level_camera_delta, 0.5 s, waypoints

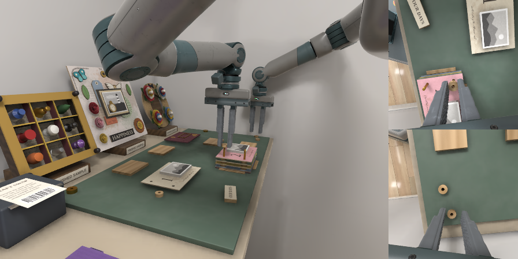R 303 247 1122, -1 100 0, -81 0 58, 32. L 101 200 716, 0 100 0, -94 0 35, 19. Base. Camera 295, 1 22 98, 100 -3 0

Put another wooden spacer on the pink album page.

R501522498 L500531500500500500494 B500500500
